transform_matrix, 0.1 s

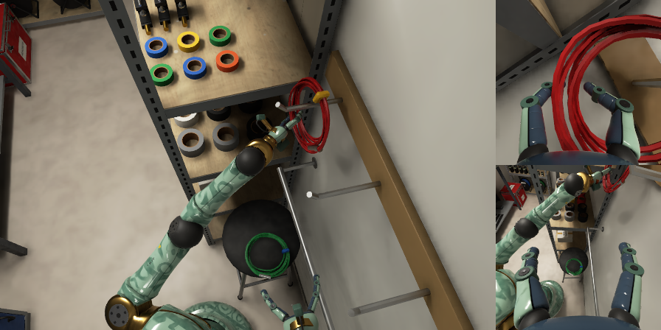R 264 -168 904, 68 57 -46, 70 -70 16, 83, tips 0 -50 96, 0 49 97. L 643 5 849, 97 -21 8, -18 -52 84, 18, tips 0 11 93, 0 -19 95. Camera 153 -152 1579, 38 23 -90, 51 -86 -1
right matrix: 0.230 0.697 0.679 0.264 0.434 -0.698 0.570 -0.168 0.871 0.164 -0.463 0.904; gripper: 0.083; thumb: 0.000 -0.050 0.096; index: 0.000 0.049 0.097
left matrix: 0.140 -0.180 0.974 0.643 0.830 -0.515 -0.215 0.005 0.540 0.838 0.077 0.849; gripper: 0.018; thumb: 0.000 0.011 0.093; index: 0.000 -0.019 0.095

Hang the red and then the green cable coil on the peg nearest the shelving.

right matrix: 0.230 0.697 0.679 0.265 0.435 -0.698 0.569 -0.167 0.871 0.164 -0.464 0.904
left matrix: 0.141 -0.168 0.976 0.647 0.832 -0.513 -0.209 0.002 0.536 0.842 0.067 0.829; gripper: 0.003; thumb: 0.000 -0.020 0.070; index: 0.000 0.026 0.047
